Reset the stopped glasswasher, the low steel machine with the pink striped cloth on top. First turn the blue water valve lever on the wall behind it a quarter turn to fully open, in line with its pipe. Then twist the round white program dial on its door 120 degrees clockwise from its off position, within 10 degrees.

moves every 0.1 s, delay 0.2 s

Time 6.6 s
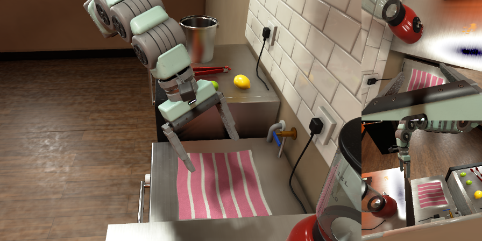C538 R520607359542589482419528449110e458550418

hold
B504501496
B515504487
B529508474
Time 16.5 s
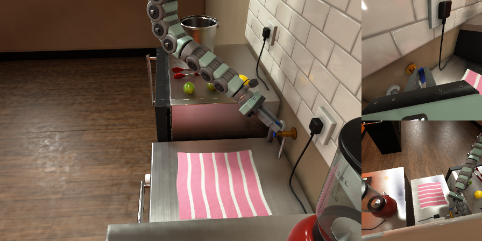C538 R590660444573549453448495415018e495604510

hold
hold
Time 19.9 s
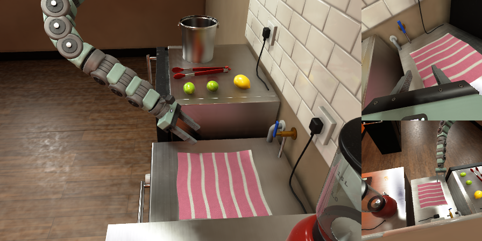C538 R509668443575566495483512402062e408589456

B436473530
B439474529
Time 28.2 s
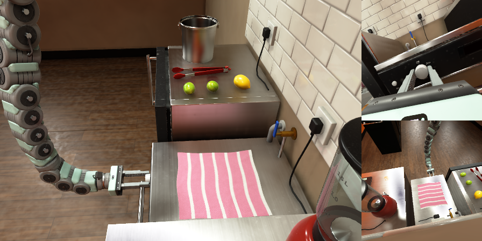C538 R468716433600500506506527404039e374665426

R500500501557500503500
R500500501556500503500
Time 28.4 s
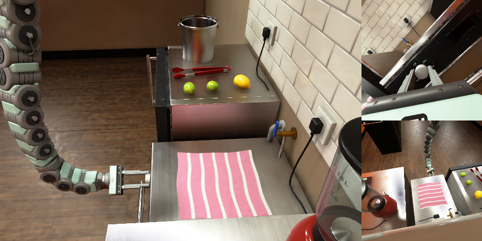C538 R468716433600500506505569428039e375665425

R500500501555499503500
R500500501553499503500
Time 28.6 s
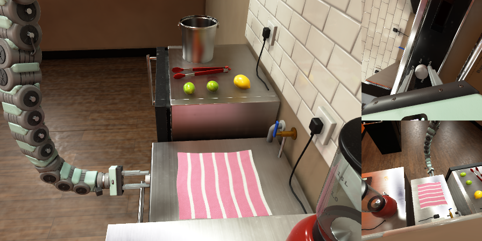C538 R468716433600500506502592462039e376665424

R500500501547500502500
R500500501538500502500
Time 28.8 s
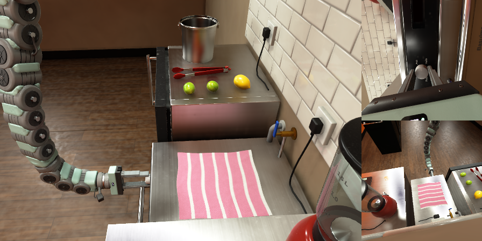C538 R468716433600500506500600499039e376665423

R500500501522500501500
hold
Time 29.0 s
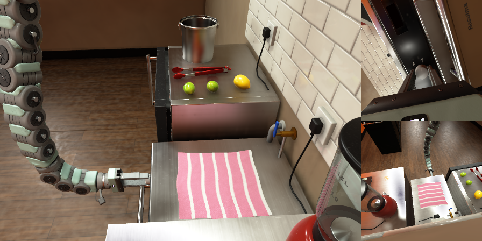C538 R468717433600500506498597524039e376664423

hold
hold
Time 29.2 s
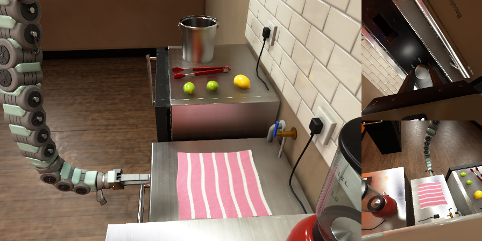C538 R468717433600500506497591542039e377664423

R500500501501500500519
hold
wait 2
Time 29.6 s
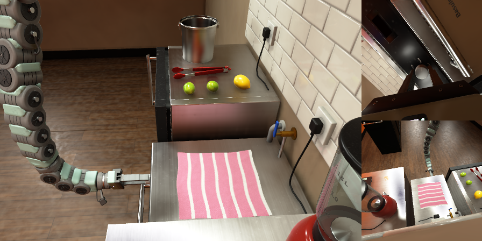C538 R468717433600500506497590543039e377664423

hold
hold
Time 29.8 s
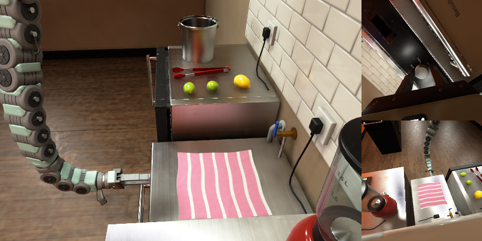C538 R468717433600500506497590543055e377664423

R495499500
R485499499
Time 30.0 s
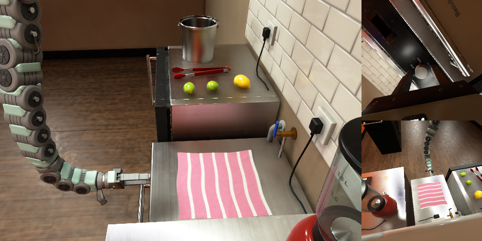C538 R468717433600500506497590543058e377664423

R473499498
R464498498
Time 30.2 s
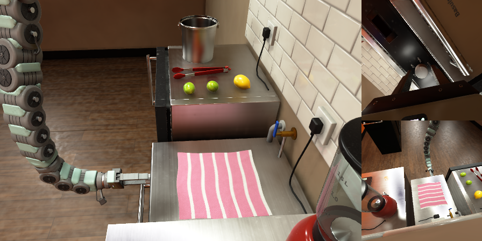C538 R466716433600500506497590543058e375664422

R461496498
R459495498
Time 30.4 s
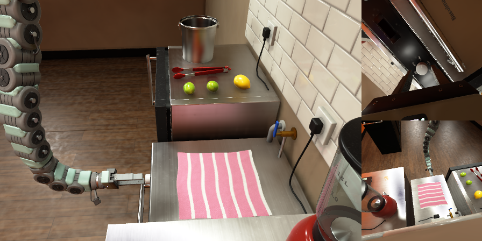C538 R459716433600500506497590543058e370663420

R463493498499499499500
R469493498
